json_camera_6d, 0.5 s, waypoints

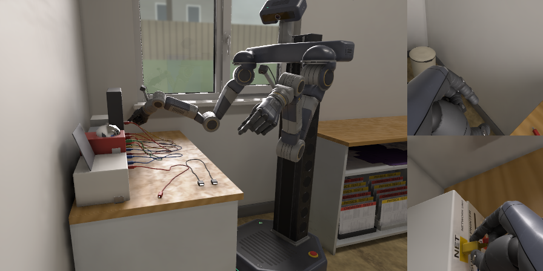R -411 -76 1498, -85 53 -6, -3 5 100, 0, tips 6 42 121, 15 63 127, 7 45 62, -10 43 56, -22 42 51. L 116 -19 844, -73 65 22, 9 -23 97, 18, tips 15 -24 124, 15 -71 125, 6 -43 74, -10 -40 66, -21 -39 60. Base. Camera 1175, 0 -97 -23
{"right": {"position": [-0.411, -0.076, 1.498], "rotation": [-0.527, -0.849, 0.030, -0.032, 0.055, 0.998], "gripper": 0.000, "thumb": [0.006, 0.042, 0.121], "index": [0.015, 0.063, 0.127], "middle": [0.007, 0.045, 0.062], "ring": [-0.010, 0.043, 0.056], "little": [-0.022, 0.042, 0.051]}, "left": {"position": [0.116, -0.019, 0.844], "rotation": [-0.681, -0.725, -0.105, 0.090, -0.226, 0.970], "gripper": 0.018, "thumb": [0.015, -0.024, 0.124], "index": [0.015, -0.071, 0.125], "middle": [0.006, -0.043, 0.074], "ring": [-0.010, -0.040, 0.066], "little": [-0.021, -0.039, 0.060]}, "base": [0.000, 0.000, 0.000]}

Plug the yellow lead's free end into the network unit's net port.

{"right": {"position": [-0.414, -0.075, 1.500], "rotation": [-0.526, -0.850, 0.031, -0.043, 0.063, 0.997], "gripper": 0.000, "thumb": [0.017, 0.055, 0.117], "index": [0.020, 0.037, 0.117], "middle": [0.007, 0.044, 0.067], "ring": [-0.010, 0.041, 0.060], "little": [-0.021, 0.041, 0.052]}, "left": {"position": [0.114, -0.017, 0.843], "rotation": [-0.682, -0.724, -0.105, 0.090, -0.226, 0.970], "gripper": 0.019, "thumb": [0.015, -0.024, 0.124], "index": [0.015, -0.071, 0.125], "middle": [0.006, -0.044, 0.074], "ring": [-0.010, -0.040, 0.065], "little": [-0.021, -0.039, 0.060]}, "base": [0.000, 0.000, 0.001]}
